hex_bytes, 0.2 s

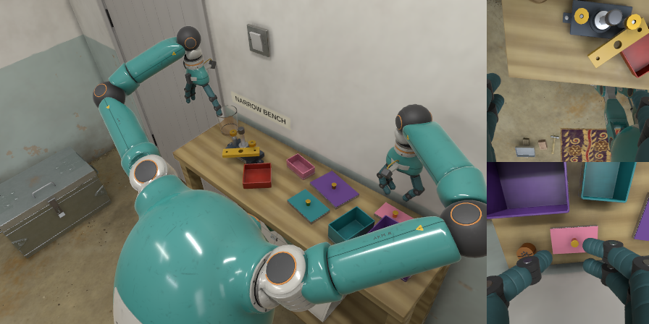R 317 769 680, 0 100 0, -64 0 76, 30, tips 0 -24 145, 12 23 146, -12 23 146. L -221 682 1069, 0 100 0, 72 0 -69, 126, tips 0 75 145, 12 -74 147, -12 -74 147. Base. Camera 1812, -8 67 74, 99 13 0

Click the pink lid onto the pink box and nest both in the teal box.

800800800800800800C26800800800800800800800800800800800800800800800000800800800800800800800800800882873811
